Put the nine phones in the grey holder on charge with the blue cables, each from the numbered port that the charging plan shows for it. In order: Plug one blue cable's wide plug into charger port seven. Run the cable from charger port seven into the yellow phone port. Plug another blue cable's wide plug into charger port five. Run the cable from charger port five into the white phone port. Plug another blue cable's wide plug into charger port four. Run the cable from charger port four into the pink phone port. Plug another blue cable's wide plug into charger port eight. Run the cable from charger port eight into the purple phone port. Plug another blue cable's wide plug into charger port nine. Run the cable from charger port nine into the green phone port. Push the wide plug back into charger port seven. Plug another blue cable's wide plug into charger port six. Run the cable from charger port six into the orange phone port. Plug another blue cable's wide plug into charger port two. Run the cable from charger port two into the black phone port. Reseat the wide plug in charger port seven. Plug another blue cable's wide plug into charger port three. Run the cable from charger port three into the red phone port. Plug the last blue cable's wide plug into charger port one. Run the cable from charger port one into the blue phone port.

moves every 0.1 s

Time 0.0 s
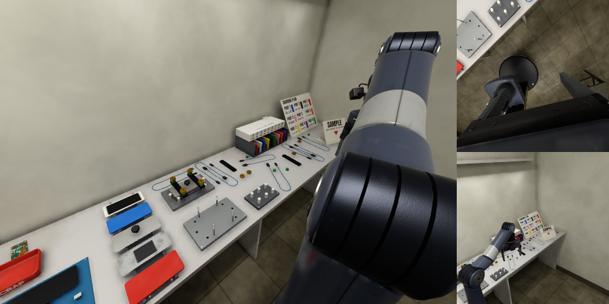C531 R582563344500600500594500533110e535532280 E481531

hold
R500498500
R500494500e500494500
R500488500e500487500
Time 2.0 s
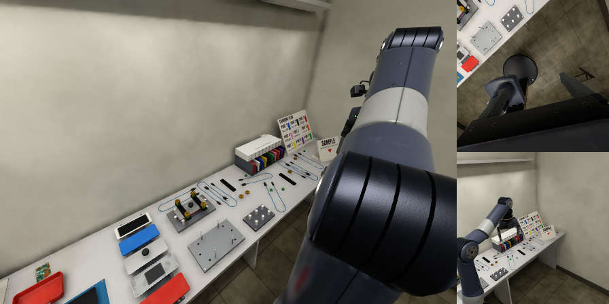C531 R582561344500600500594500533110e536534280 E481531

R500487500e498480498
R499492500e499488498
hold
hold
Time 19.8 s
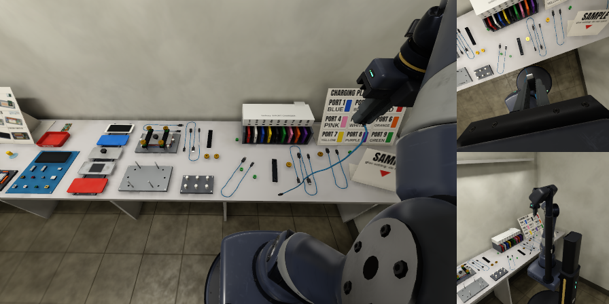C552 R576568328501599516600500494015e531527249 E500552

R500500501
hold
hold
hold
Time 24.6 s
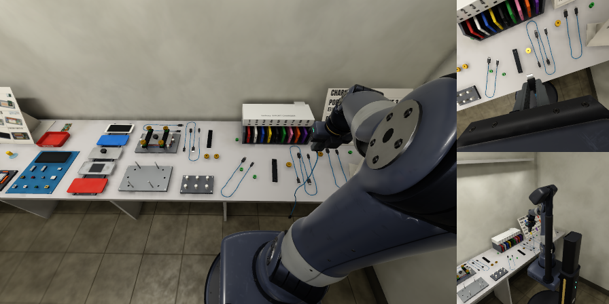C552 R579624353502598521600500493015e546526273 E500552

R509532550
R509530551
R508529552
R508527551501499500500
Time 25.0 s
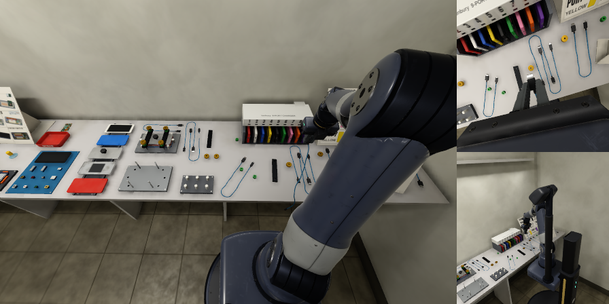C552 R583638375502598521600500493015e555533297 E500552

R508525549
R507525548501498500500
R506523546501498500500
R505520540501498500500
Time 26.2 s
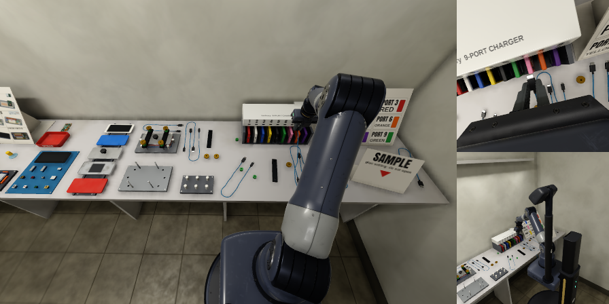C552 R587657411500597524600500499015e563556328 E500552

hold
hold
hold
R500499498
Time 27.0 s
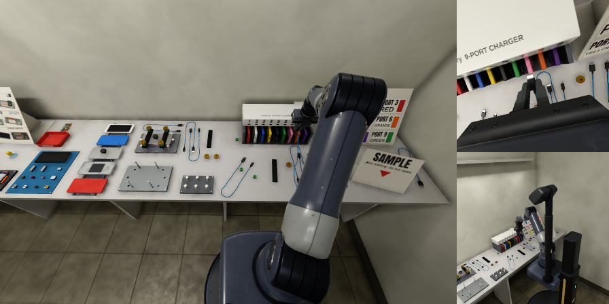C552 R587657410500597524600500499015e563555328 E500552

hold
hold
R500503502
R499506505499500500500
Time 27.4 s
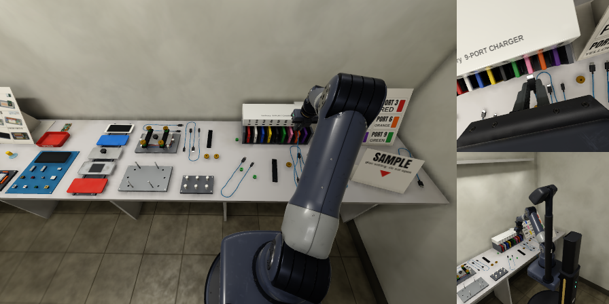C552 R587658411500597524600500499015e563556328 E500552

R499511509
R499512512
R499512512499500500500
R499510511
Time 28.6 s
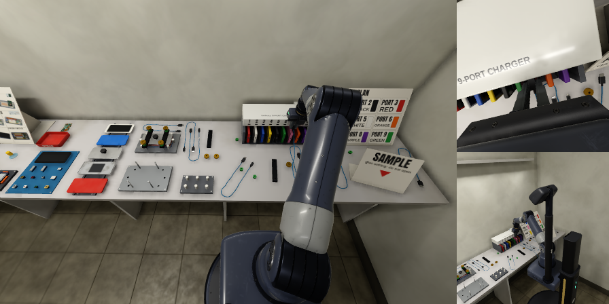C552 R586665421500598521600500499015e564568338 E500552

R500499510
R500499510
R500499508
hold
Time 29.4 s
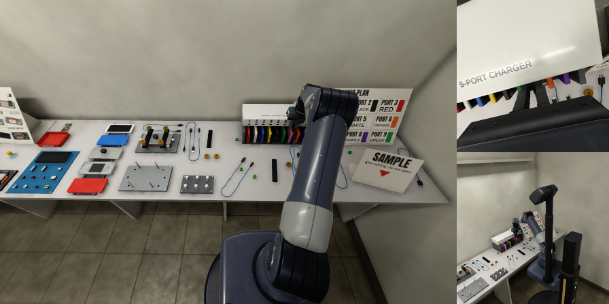C552 R586665423500598519600500499015e564569339 E500552

R500499504
R500499502
R500499500502500500511
hold
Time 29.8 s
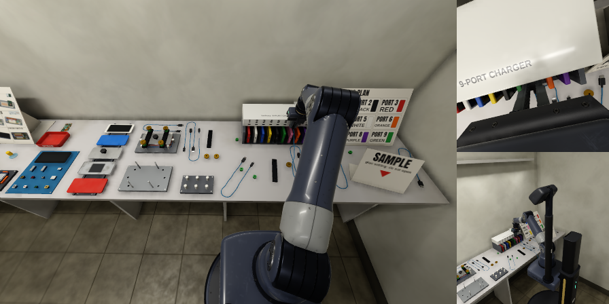C552 R586665422500598521600500499015e564568338 E500552

hold
hold
hold
R500496498
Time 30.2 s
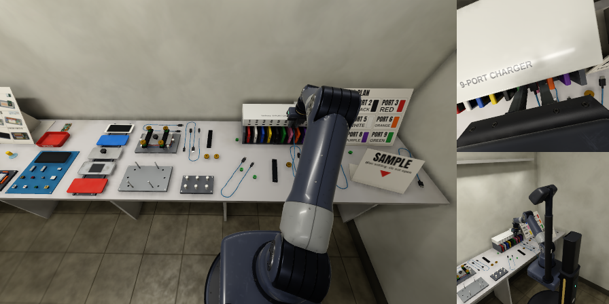C552 R586665422500598522600500499026e564568338 E500552

R500492497
R500487493
R500483490
R500481487
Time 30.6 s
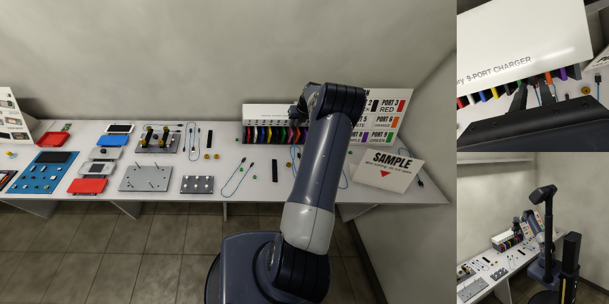C552 R586660420500598522600500499026e564564335 E500552

R500482486
R500485488
R499491491
R500495494
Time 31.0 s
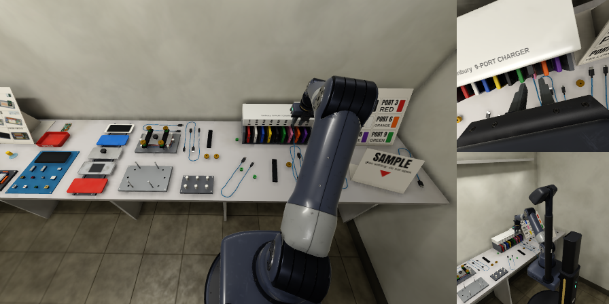C552 R586654415500598522600500499026e563558330 E500552

hold
hold
hold
R501498495499504499518
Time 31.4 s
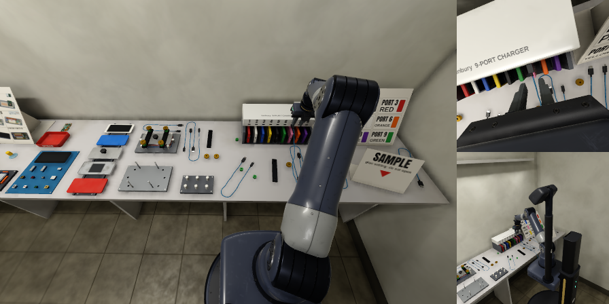C552 R587653415500598522600500498026e563557330 E500552

R502497489499509497500
R503497481497516495500
R505497473495523494500
R507497466493530494500
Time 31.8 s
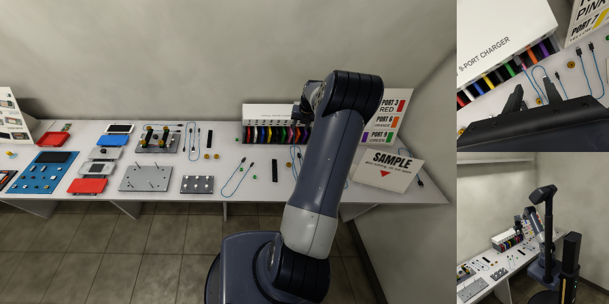C552 R588652405513598514595492470044e560553327 E500552

R508497459490536493500
R509498456488540494500
R510500454487542495500
R510502452487542497500
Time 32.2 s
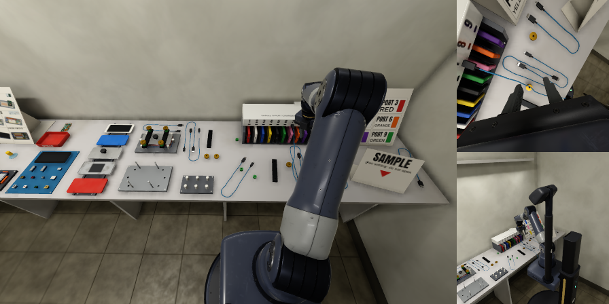C552 R593652386521597485561475425044e559551325 E500552

R508505452487541500500
R507510450487541504500
R506515449488539507500
R505520448491537509500
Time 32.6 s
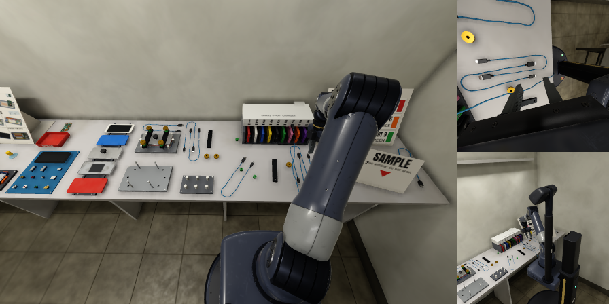C552 R596657365499592461511461408044e567554325 E500552

R503525447493537510500
R502528446495537511500
R501529447497535511500
R501530446499535512500
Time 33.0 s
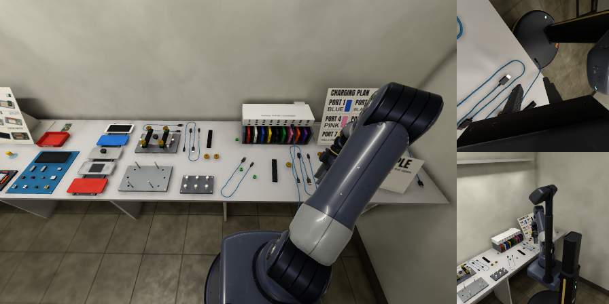C552 R596670341462586466468453418044e581556318 E500552

R501531448500535513500
R499533455503534513500
R497535463506533513500
R495536472509531513500
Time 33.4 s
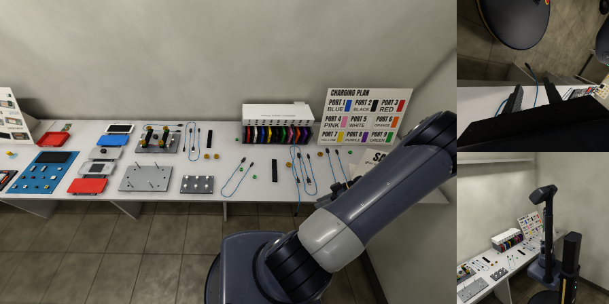C552 R595685323435576498440448439044e601562306 E500552

R493536481511528513500
R493534488512524511500
R494527495511518508500
R494519498508512505500
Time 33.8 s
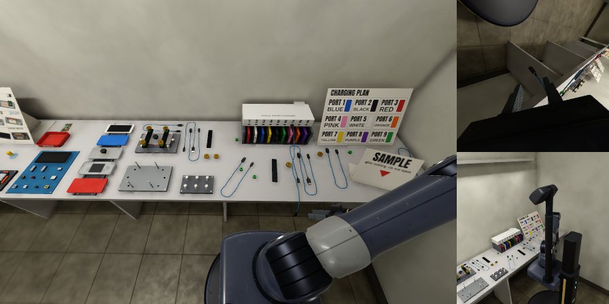C552 R592699319429562533431446452044e617577294 E500552

R496513499506508503500
R498506500503504501500
hold
R500500500500500500500
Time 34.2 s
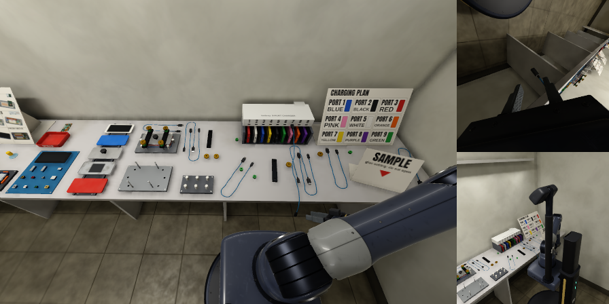C552 R592701319430559539429447454044e621582292 E500552

hold
R499500499501500500484
R497501500504498500500
R494504501509496500500
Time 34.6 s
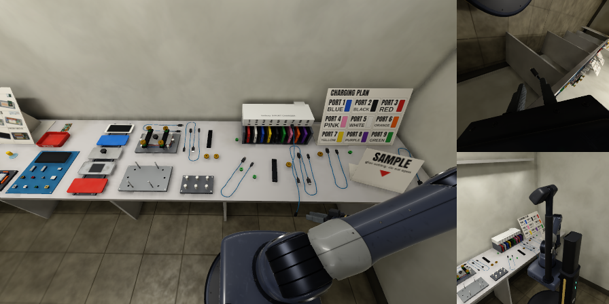C552 R591702319429557541430449450028e621583291 E500552

R491507502517494500500
R488509502524491502500
R486510502527488504500
R487510502526488506500
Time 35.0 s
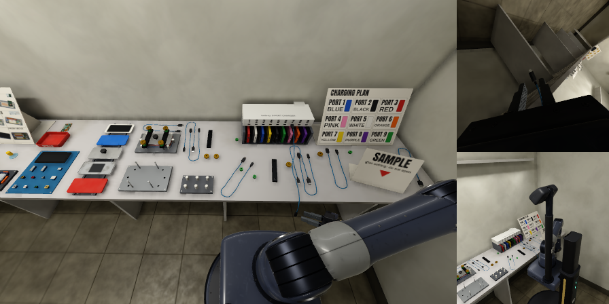C552 R586706320420538547441469425028e626597290 E500552

R490508502519491506500
R493505501513493505500
R496502500
hold
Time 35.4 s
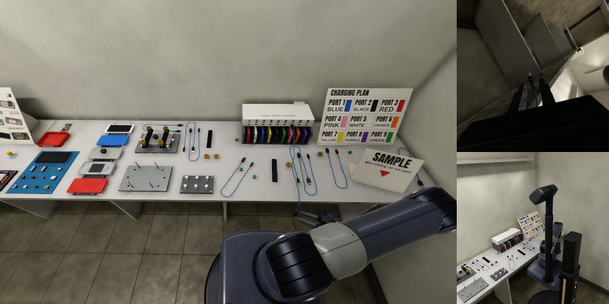C552 R584708320415526545449478417028e627608292 E500552

R499500500500500500500
hold
R499499500500500500497
R497500502
R494501504500501499500
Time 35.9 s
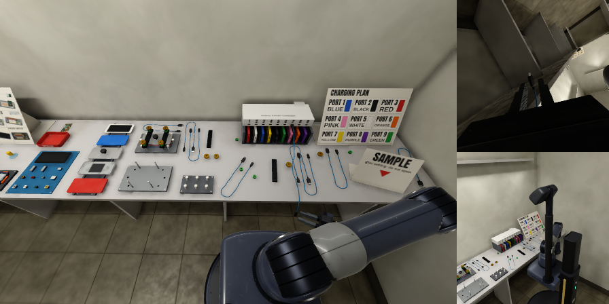C552 R583708321415526545449478417025e627608292 E500552

R490503506
R488503507499501499500
R490503506
R493502504
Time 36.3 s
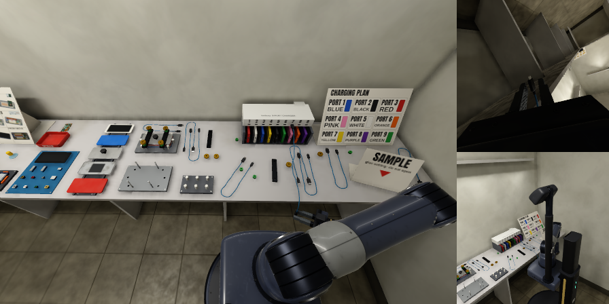C552 R579709323416527546448478417025e626608295 E500552

hold
hold
R500499500500500500475
hold
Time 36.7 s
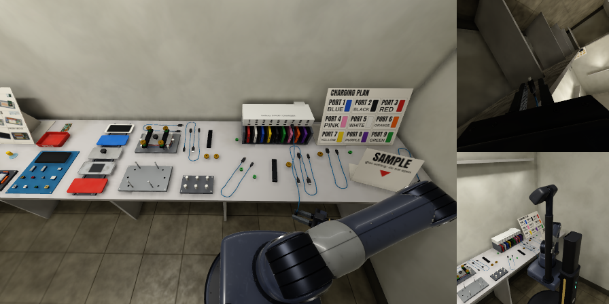C552 R578709324415527546448478417025e626609296 E500552

hold
R499500500
hold
hold
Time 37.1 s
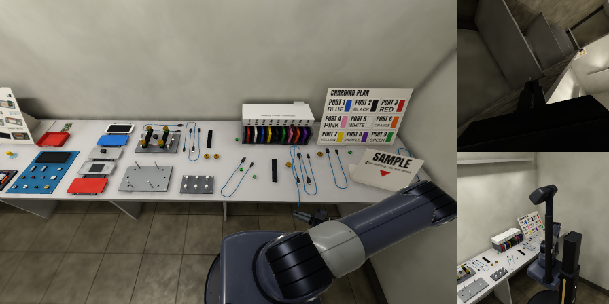C552 R578709324415527546448478417006e626609296 E500552

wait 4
R499500500
R499500501
hold
hold
hold
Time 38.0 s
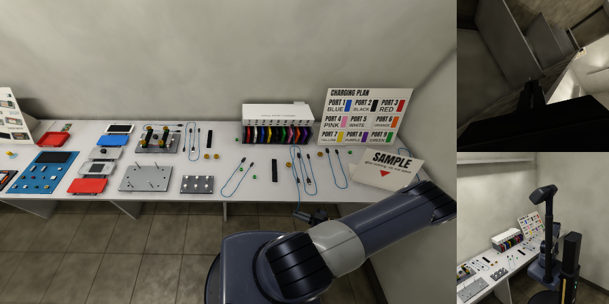C552 R578710324415527546448478417006e626609296 E500552

R500498499499504499500
R500495498497507497500
R500489498492508495500
R499483499487506493500
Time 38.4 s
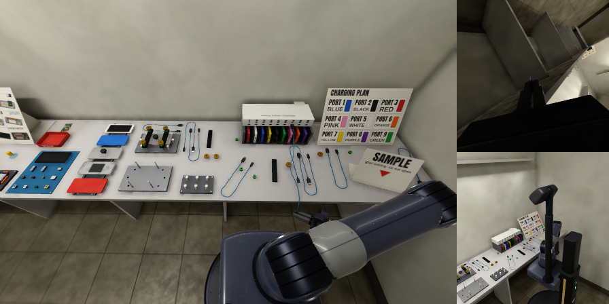C552 R578708324420531551442477422006e626603294 E500552

R499474498480504491500
R499466498474501490500
R500461500471493489500
R501457503470485488500
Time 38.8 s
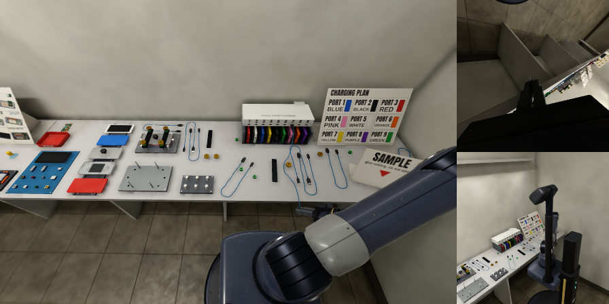C552 R578693323428561533436459435006e613573300 E500552

R503458507473479485500
R505461510478474482500
R507466514485471478500
R510468519491467475500
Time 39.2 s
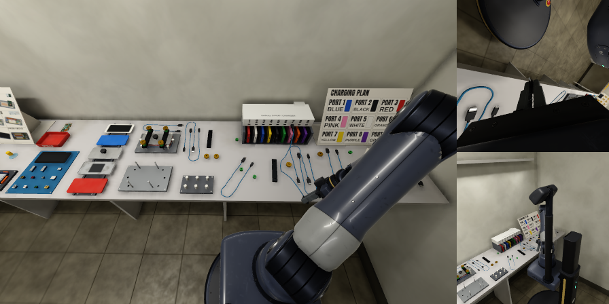C552 R581676327446583485448454428006e586551309 E500552

R510471522498465473500
R509475525503465474500
R506477529507463476500
R503480532509462480500
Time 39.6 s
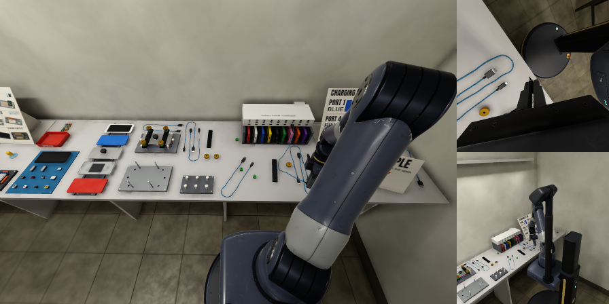C552 R585665338495596472479471407006e564541310 E500552

R497484535511461486500
R492488539512459492500
R489490543511456497500
R486493544510456501500
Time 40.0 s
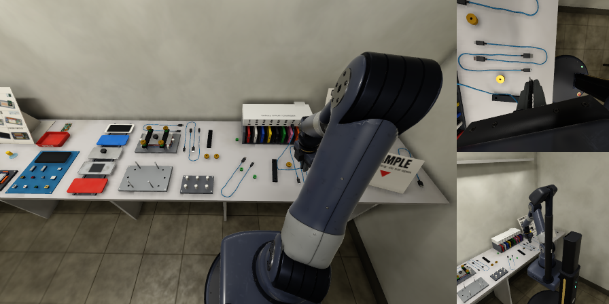C552 R582660353520598491529486405006e554537307 E500552

R484495544508457503500
R482498545506458504500
R479502547503458504500
R478506546501460504500
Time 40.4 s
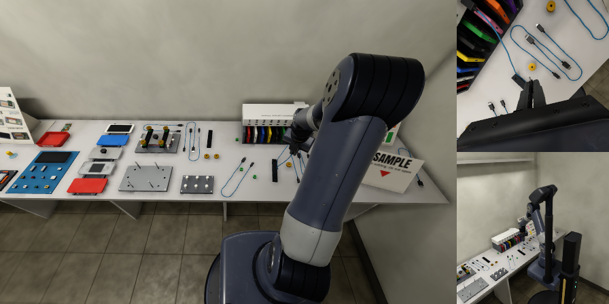C552 R573659376512598514586497449006e553539311 E500552

R479511544499465503500
R481514541498471502500
R485515534499479502500
R491514526499486501500
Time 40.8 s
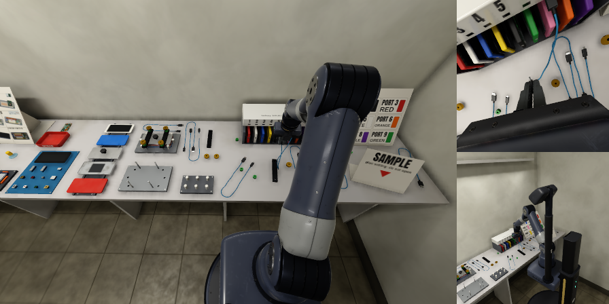C552 R565664394501599515600500491006e553549324 E500552

R495511517500492500500
R498507509500497500500
R500503504
hold
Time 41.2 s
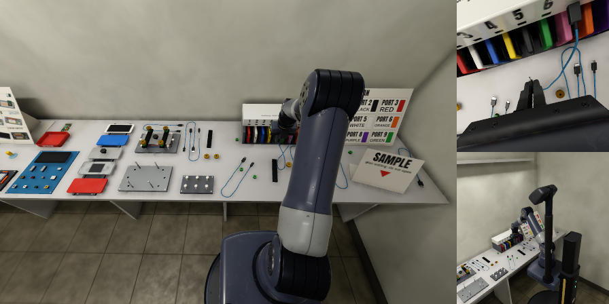C552 R564668400500599514600500499006e553553329 E500552

hold
hold
hold
hold
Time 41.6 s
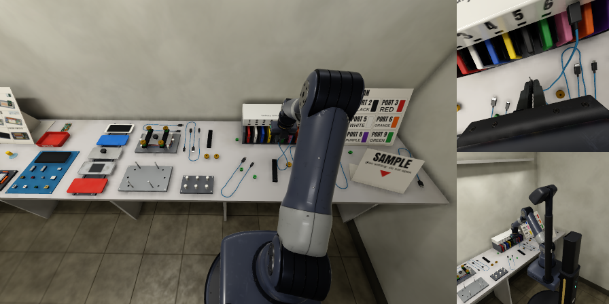C552 R564668400500599514600500499006e553553329 E500552

R501499498
hold
hold
hold
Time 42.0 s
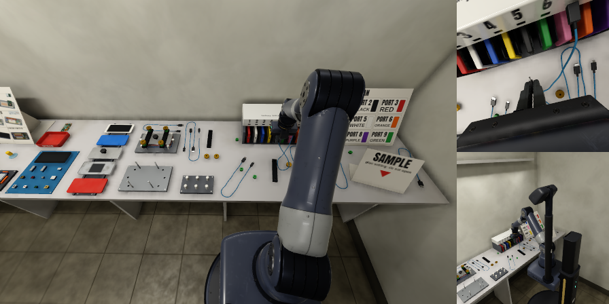C552 R564668399500599514600500499006e553553329 E500552

hold
hold
hold
hold
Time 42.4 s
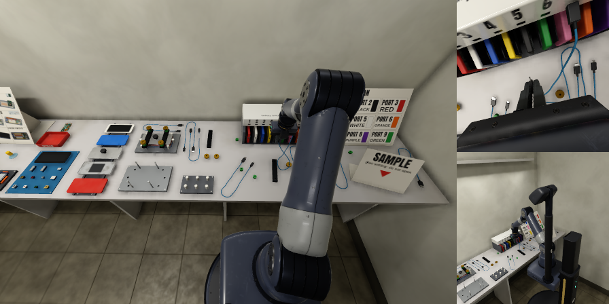C552 R564668399500599514600500499006e553553329 E500552

hold
hold
hold
hold
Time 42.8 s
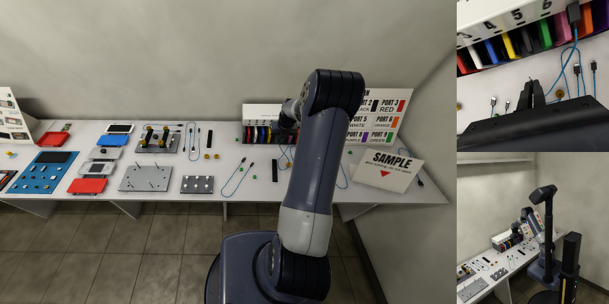C552 R564668399500599514600500499006e553553329 E500552

hold
R499503501
R497507503
R494514506
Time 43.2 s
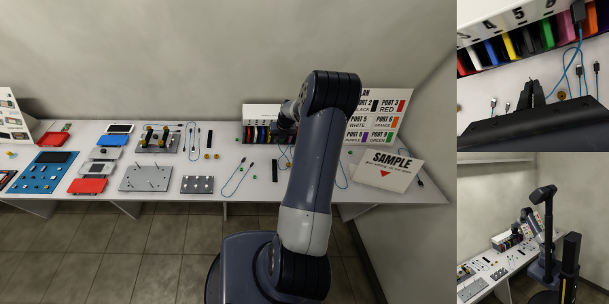C552 R563671401500599514600500499006e552554330 E500552

R491519509
R490522511
R491521511
R493516510
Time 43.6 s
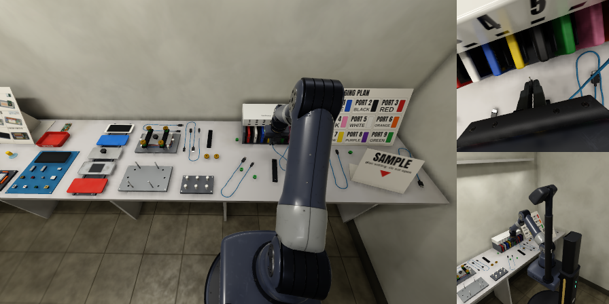C552 R559680405500599514600500499006e551562336 E500552

R496509509501500500500
R498504507
R500500506
R500499505
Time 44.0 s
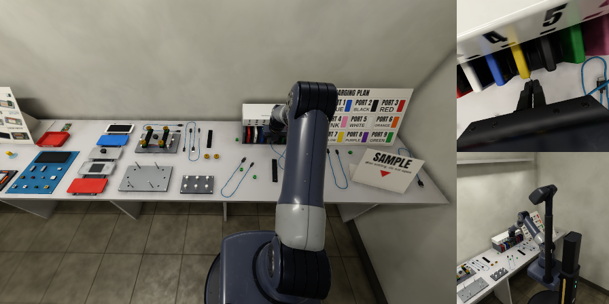C552 R558682408500599515600500499006e550565339 E500552

R500499505
R500500505
R500499506
R500498507
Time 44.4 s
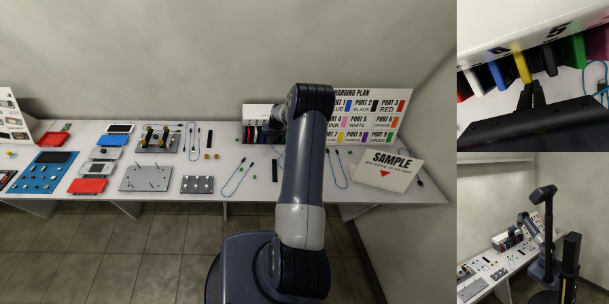C552 R558682411500599514600500499006e550567340 E500552

R501498507
R501498507
R500498506
hold
hold
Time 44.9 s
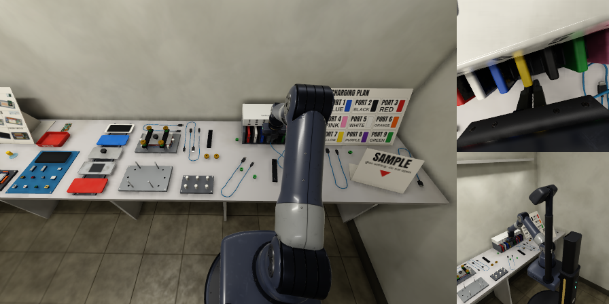C552 R558682412500599513600500499006e550568341 E500552

hold
R501498503
R501498502
R500498501
R500498500501500500512
hold
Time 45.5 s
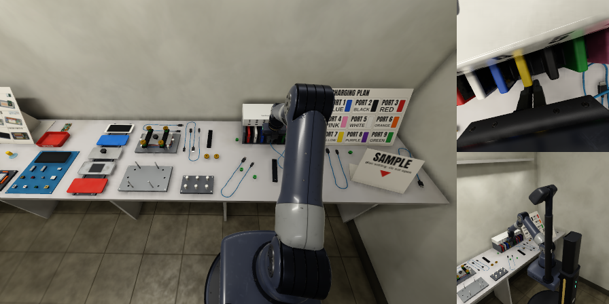C552 R558682412500599514600500499009e550567340 E500552

hold
hold
R500499498
R500495497
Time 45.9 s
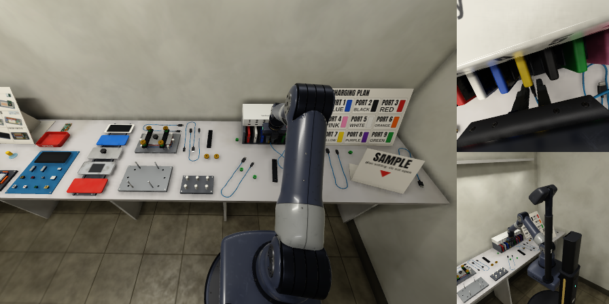C552 R558682412500599514600500499018e550567340 E500552

R500489496
R501481492
R501473489
R500468487
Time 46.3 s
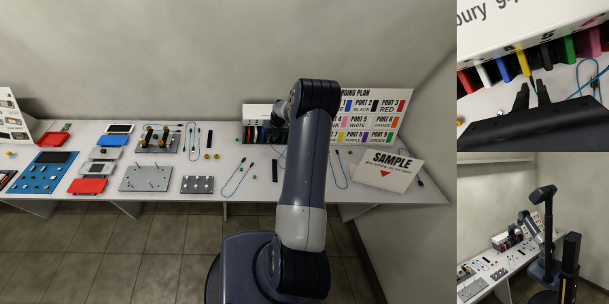C552 R558674409500599515600500499018e550561336 E500552

R500470486
R500476488
R500483492
R500492495
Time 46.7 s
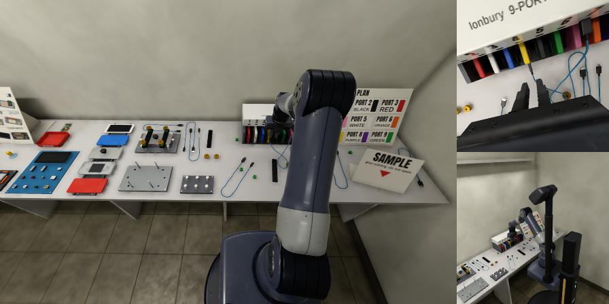C552 R558664404500599515600500499018e549553329 E500552

hold
hold
R500499500
R500498500500500500506
R500492499
